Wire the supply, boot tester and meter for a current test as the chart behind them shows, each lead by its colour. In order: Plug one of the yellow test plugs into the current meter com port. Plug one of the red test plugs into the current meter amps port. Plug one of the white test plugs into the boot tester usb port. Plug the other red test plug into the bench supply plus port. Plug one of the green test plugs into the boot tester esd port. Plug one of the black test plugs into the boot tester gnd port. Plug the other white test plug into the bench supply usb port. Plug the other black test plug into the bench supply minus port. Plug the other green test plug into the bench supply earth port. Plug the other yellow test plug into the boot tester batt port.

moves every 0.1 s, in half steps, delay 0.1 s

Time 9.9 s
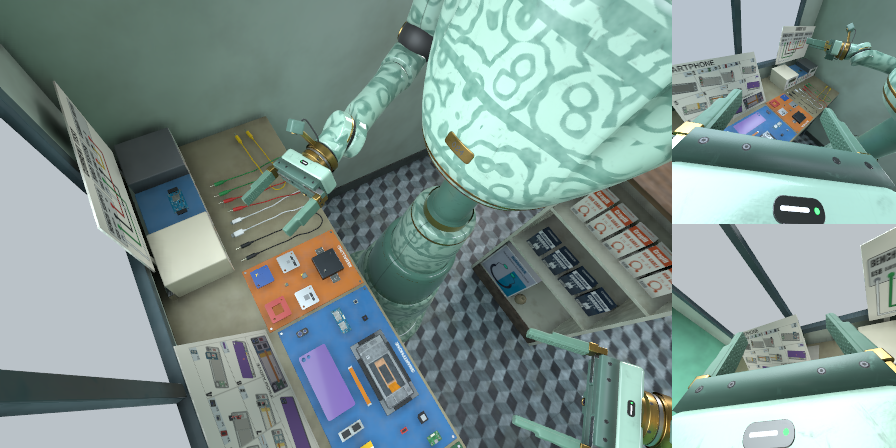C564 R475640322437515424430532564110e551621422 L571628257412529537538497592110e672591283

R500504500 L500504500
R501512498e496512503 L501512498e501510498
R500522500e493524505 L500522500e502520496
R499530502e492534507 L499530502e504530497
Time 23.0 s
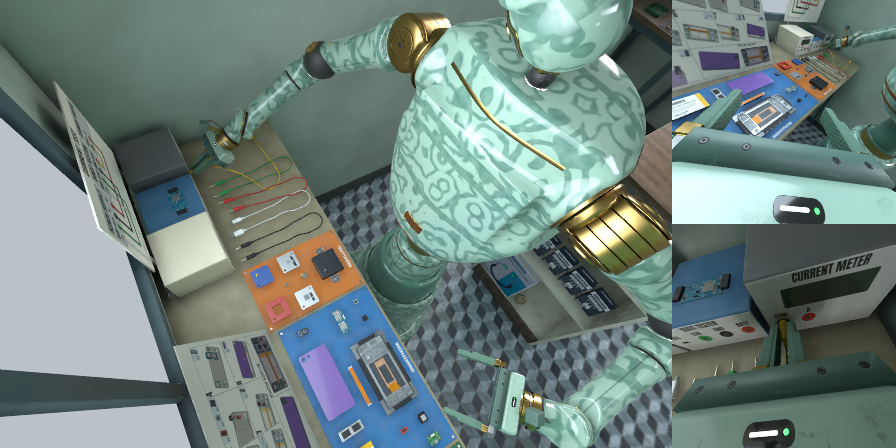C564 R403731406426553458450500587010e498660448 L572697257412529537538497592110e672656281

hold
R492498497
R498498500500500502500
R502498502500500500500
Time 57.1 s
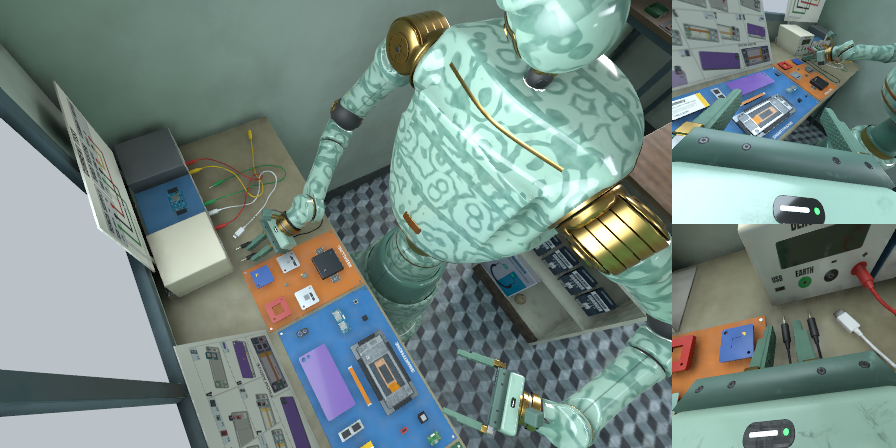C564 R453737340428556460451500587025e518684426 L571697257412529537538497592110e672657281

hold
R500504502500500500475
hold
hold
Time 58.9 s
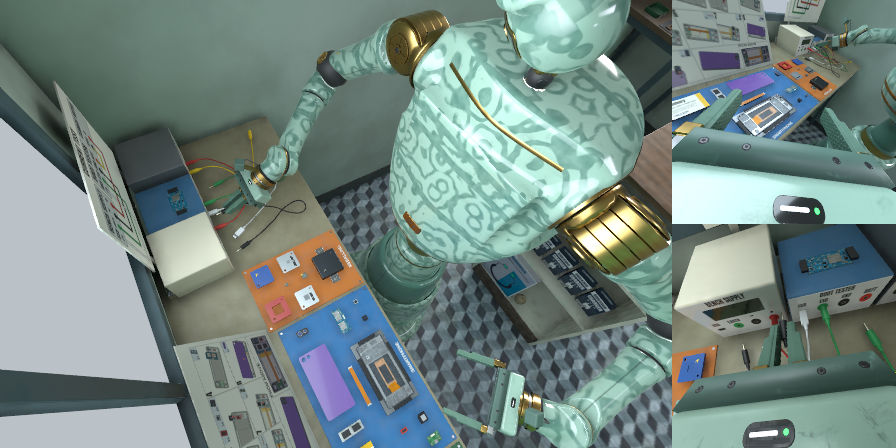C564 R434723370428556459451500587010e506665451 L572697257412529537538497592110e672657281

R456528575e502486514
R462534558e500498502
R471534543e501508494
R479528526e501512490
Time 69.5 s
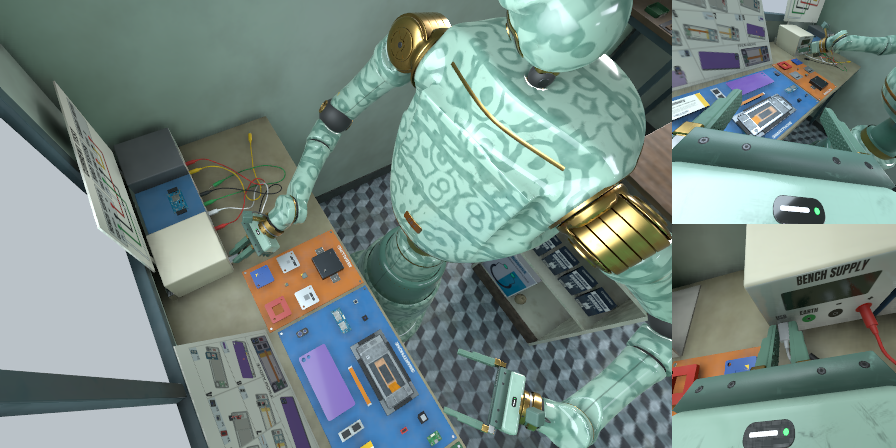C564 R443731335429556458450500586015e509681421 L572697257412529537538497592110e672656281

R502498502500500500500
R504500504500500500500
R504500504
hold
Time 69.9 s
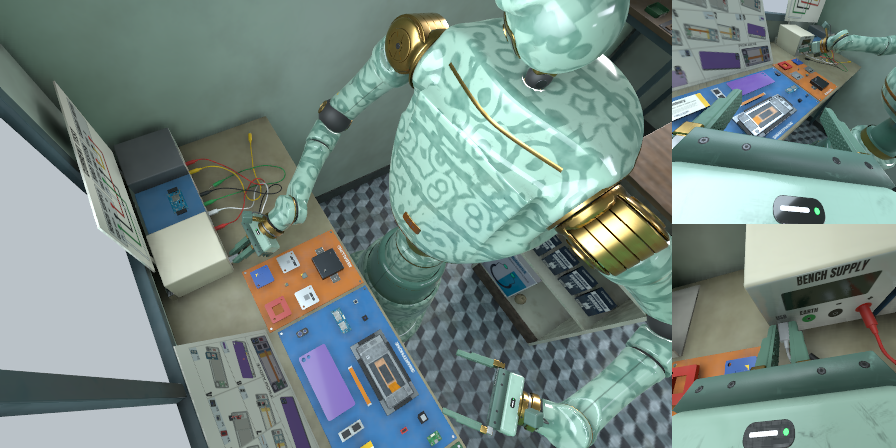C564 R443731335429557459450500586015e509681422 L571697257412529537538497592110e671656281

hold
R504498504502500498512
hold
R505500506500500500500
R502500504
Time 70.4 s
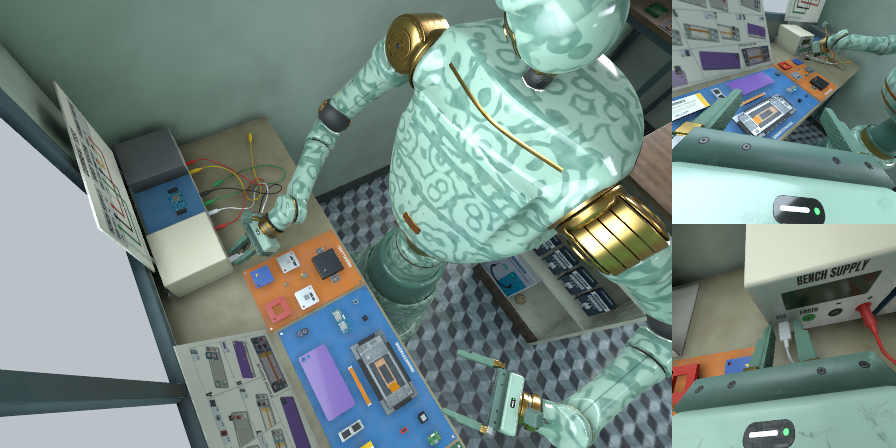C564 R443731336429557459450500586027e509681422 L571697257412529537538497592110e671656281

R502488504500492500500
R509466507500480500500
R516454514500466500500
R521458522500454500500
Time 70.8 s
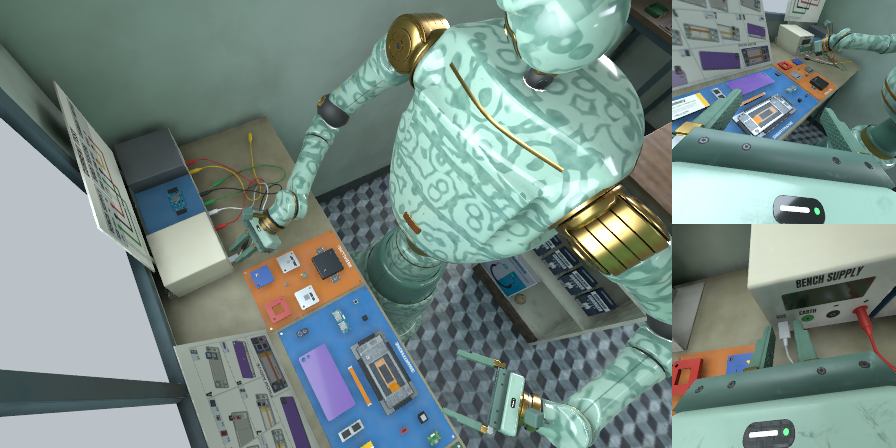C564 R444728337432557455444500583027e507679426 L571697257412529537538497592110e672656281

R519476530500446500500
R519498540500444500500
R511518545500448498500
R501532546500452498500
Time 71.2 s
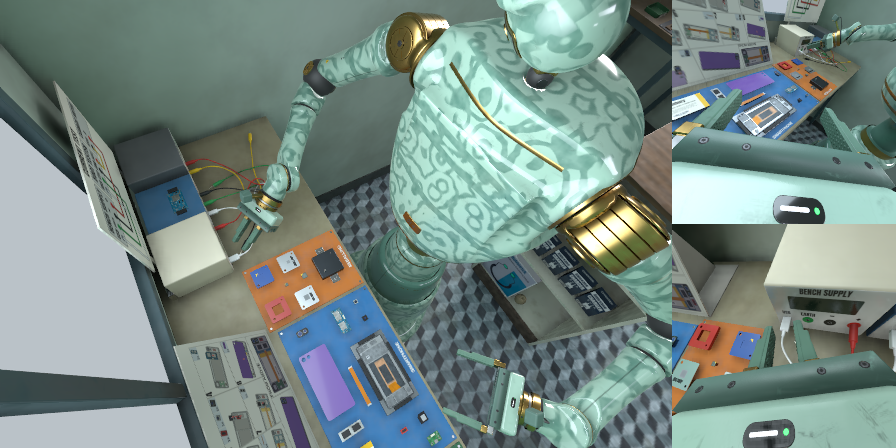C564 R448723342451557434419499559027e497664441 L571697257412529537538497592110e672656281

R494534537500462500500
R492528523500474500500
R495518511500484500500
R496508504
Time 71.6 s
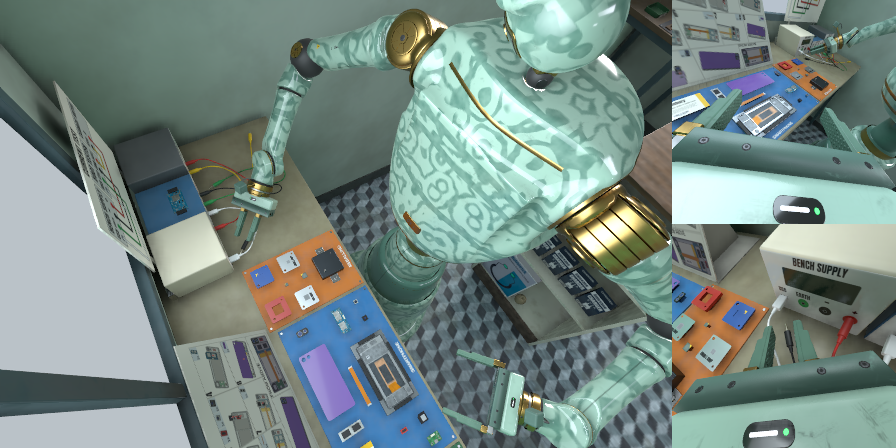C564 R448729350471557423406500535027e489654443 L571697257412529537538497592110e672656281

hold
hold
hold
R500510496500490500495
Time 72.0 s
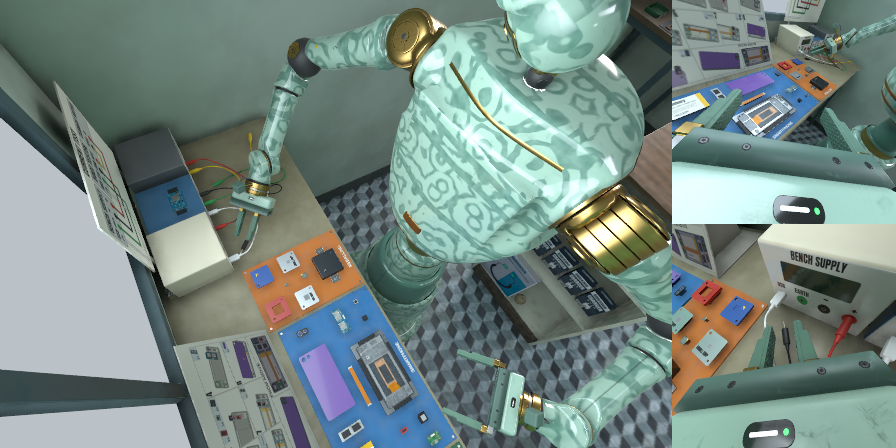C564 R447730350473557422405500532027e488653442 L571697257412529537538497592110e672656281

R499520492502482500500
R497528492502482500500
R498532496500484500500
R500530498500490500500
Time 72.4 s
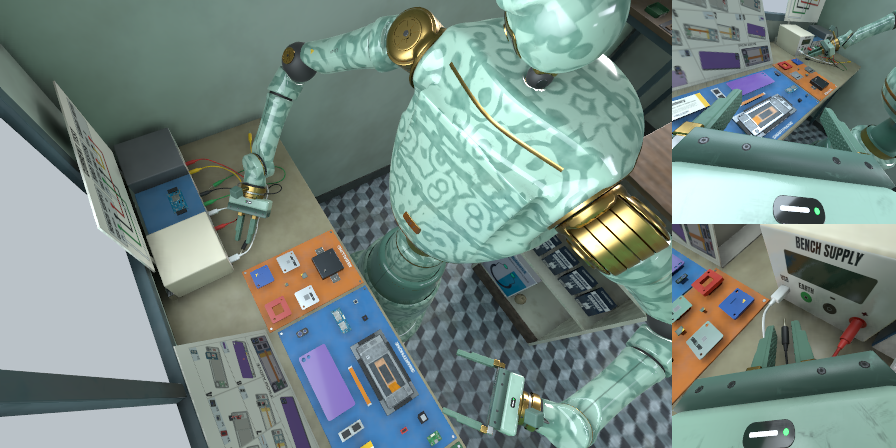C564 R447735349482557420402500522022e485653437 L571697257412529537538497592110e672656281

R500526500
R502516500
R500508500
hold
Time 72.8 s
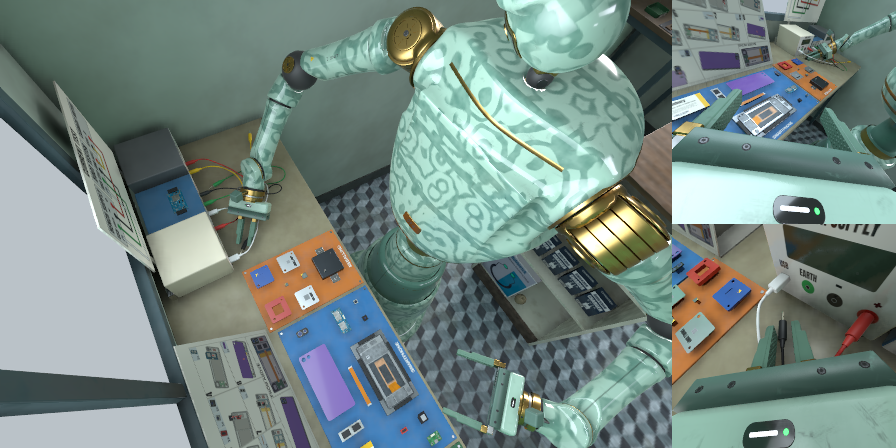C564 R447739349484557419402500519022e485656433 L572697257412529537538497592110e672656281

hold
R500504500500500500478
hold
hold
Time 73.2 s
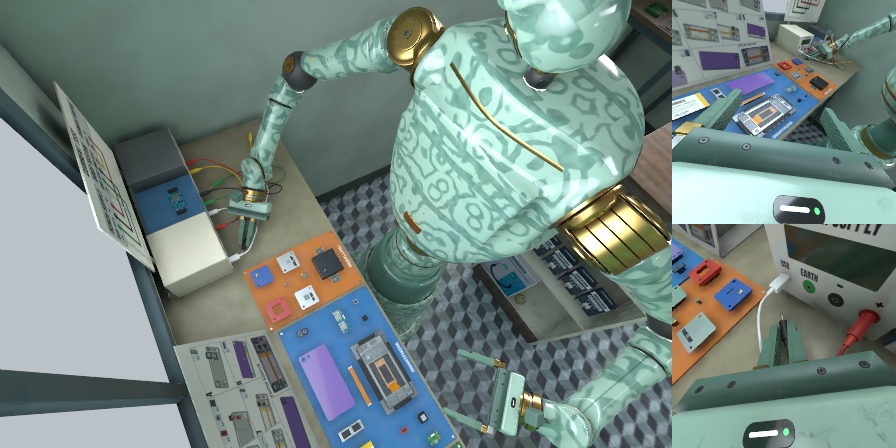C564 R447739349485556419402500519011e486656433 L572697257412529537538497592110e672656281

hold
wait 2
R496496502502514500500
R494488505502528500500
R495484507500538500500
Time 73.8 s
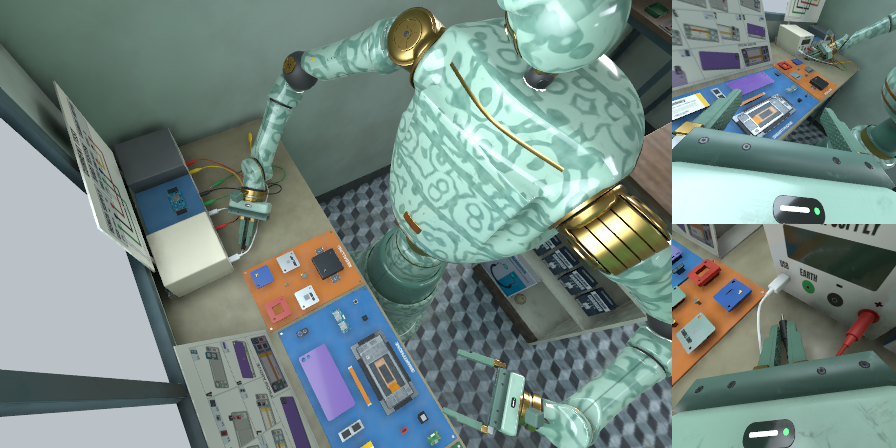C564 R447739349482557420402500522010e486656434 L572697257412529537538497592110e672656281

R495486507498540500500
R493488509498540502500
R491492509498540502500e578562516
R491494511500538500500e579562503
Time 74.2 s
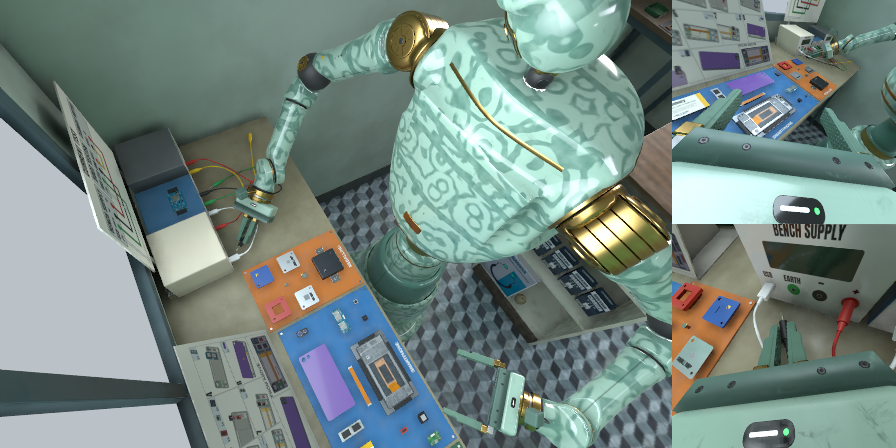C564 R446736350461557427412500547010e496664441 L572697257412529537538497592110e672656281

R493494511500538500500e576558492
R491490511500540502500e576556482
R487486511500544502500e575556472
R485486514500540502500e567548465
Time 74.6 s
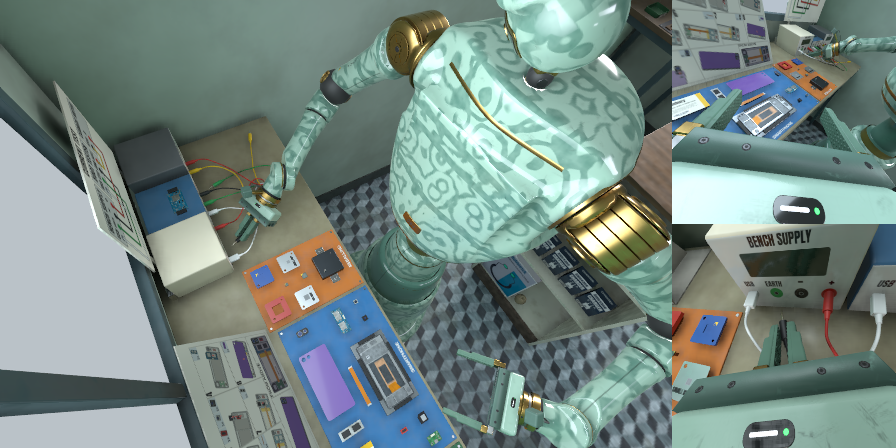C564 R444735352443557441428500569010e512675440 L571697257412529537538497592110e672656281

R485486510498534502500
R487488506498526500500
R490492501500518500500
hold
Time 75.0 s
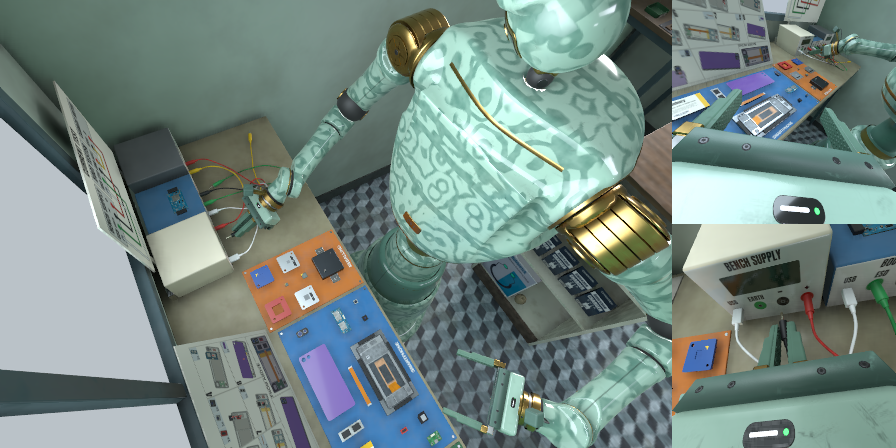C564 R441732355430557456447500585010e522683434 L572697257412529537538497592110e672656281

R496498498
hold
hold
hold
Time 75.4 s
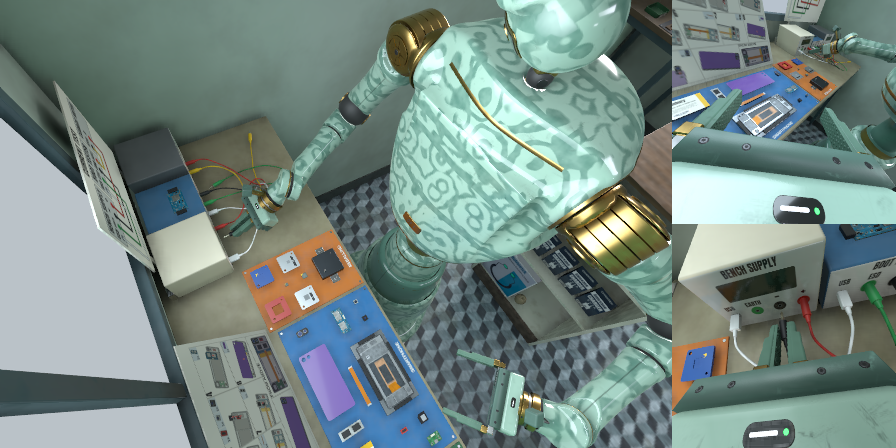C564 R440732355428556459450500587010e523684432 L571697257412529537538497592110e672656281

R493496495
R487496489
R485498490
R487498491
R487498491
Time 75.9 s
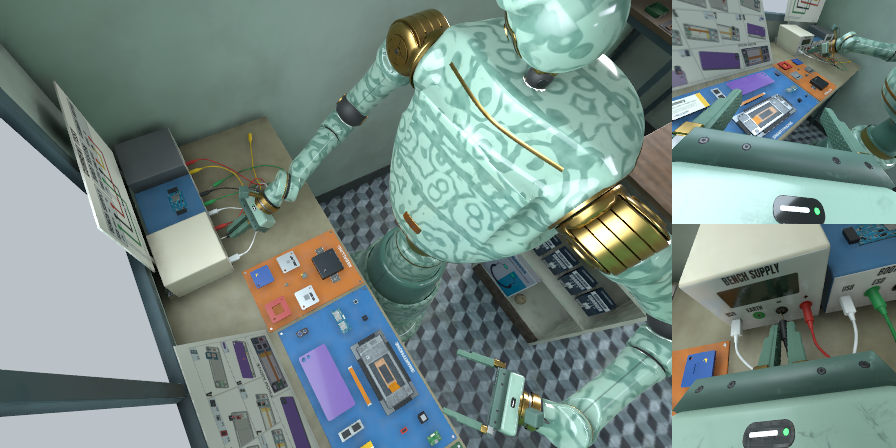C564 R438732353428556459450499587010e521684430 L571697257412529537538497592110e672656281

R483498490
R476498485498500502500
R470498481496500504500
R476496485
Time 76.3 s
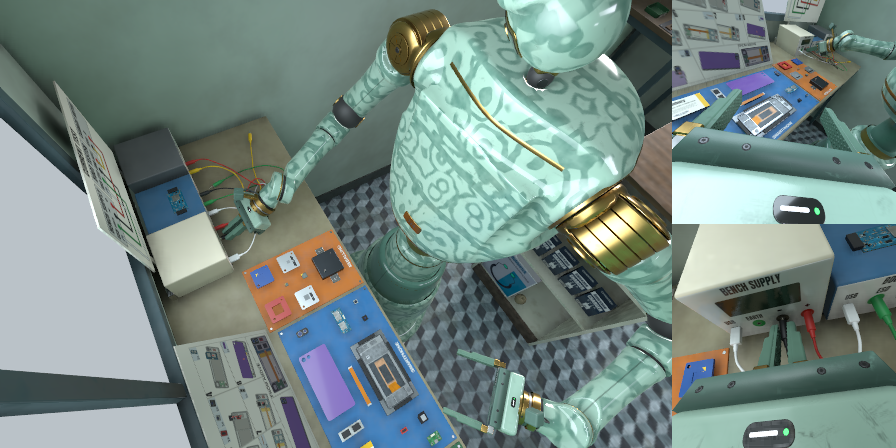C564 R435732352428556459450499587010e518683428 L572697257412529537538497592110e672656281

R483496490
R483496490
hold
hold
R489496493498500502500
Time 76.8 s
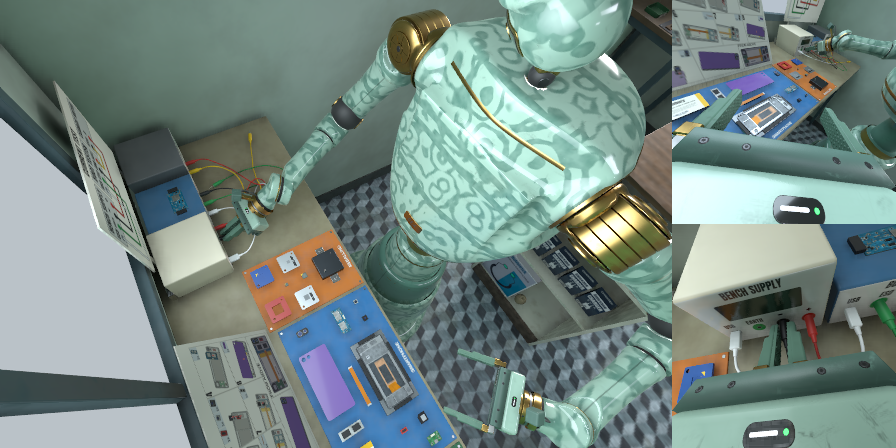C564 R434732351428556459450500587010e518683427 L572697257412529537538497592110e672656281

R498496498
R502498500500500500500
R506498501
R506498501
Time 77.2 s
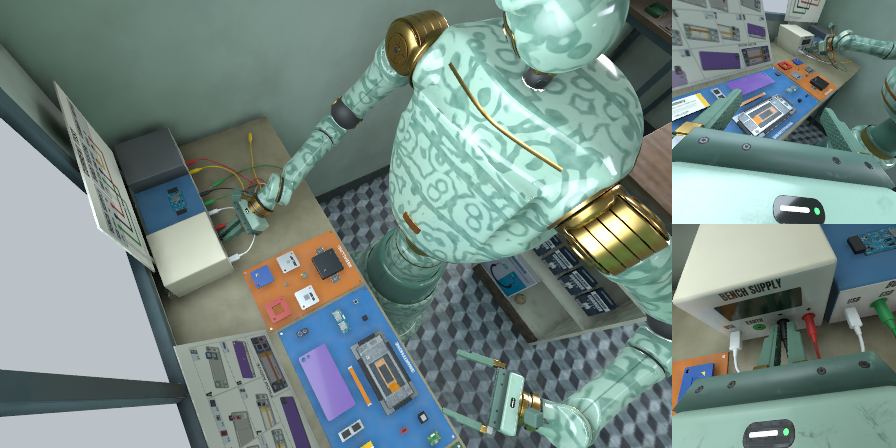C564 R434732351428557459450499587010e518683427 L571697257412529537538497592110e671656281

hold
hold
R506498501500500500512
hold
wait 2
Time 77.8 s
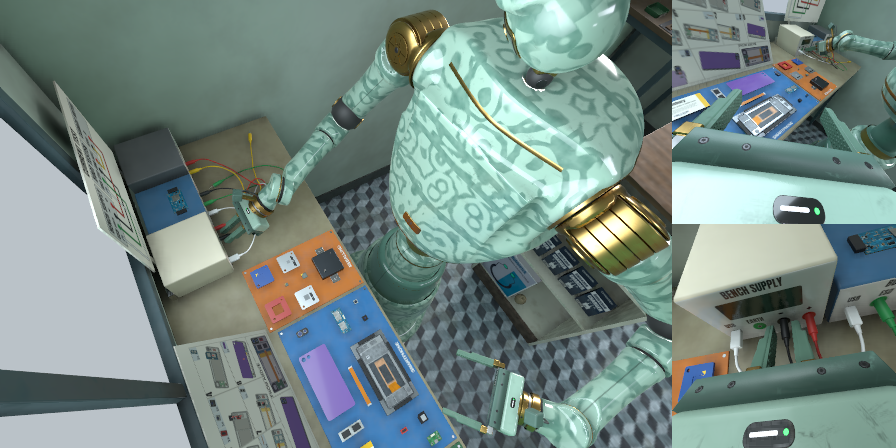C564 R435732351428556460451499587022e519684427 L571697257412529537538497592110e672656281

R504488504
R513468511500498500500
R513458531500496500500
R502462552500494500500e493472563
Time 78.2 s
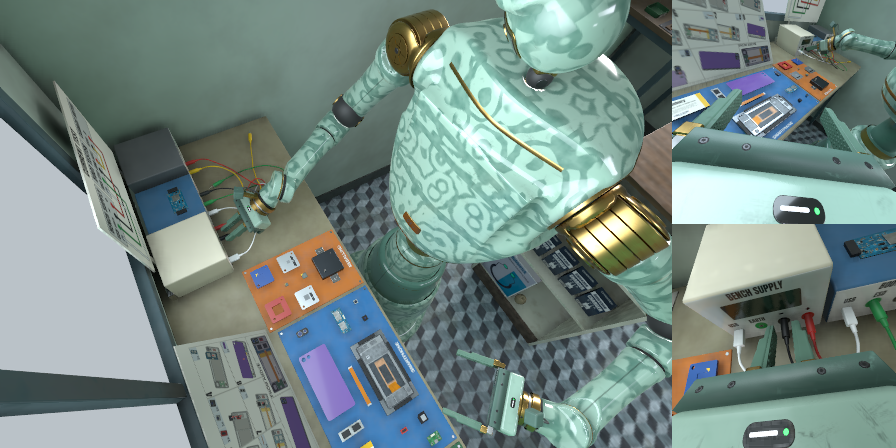C564 R436729352428556459450499587022e519683430 L571697257412529537538497592110e672656281

R484476574500494500500e486460574
R470492594498494500500e479448579
R465504604498494500500e478442577
R464510609500494500500e481442568
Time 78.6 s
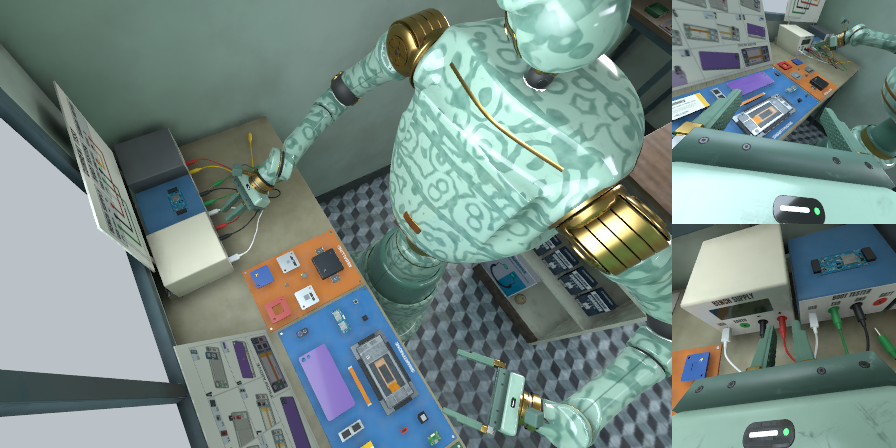C564 R434723366430556456447500585022e516675445 L571697257412529537538497592110e672656281

R465514604
R467518600500496500500
R471520588
R476520571500498500500
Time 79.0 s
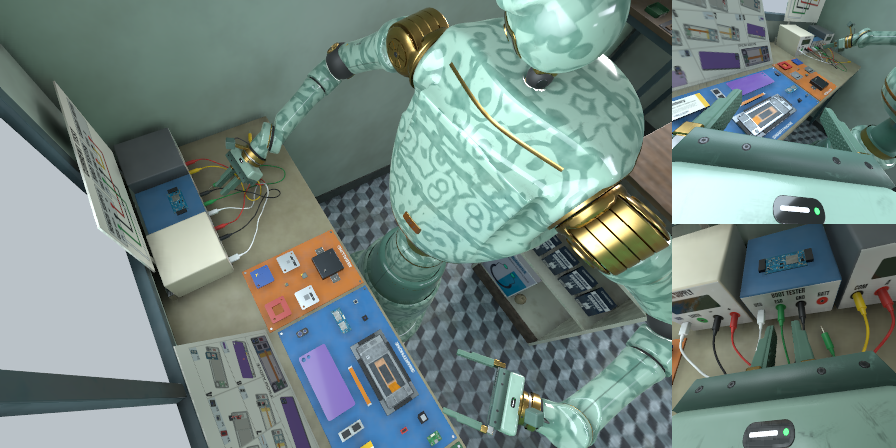C564 R427726388431556453444500583022e513664457 L571697257412529537538497592110e672657281

R482518552500498500500
R486512536
R490508521
hold
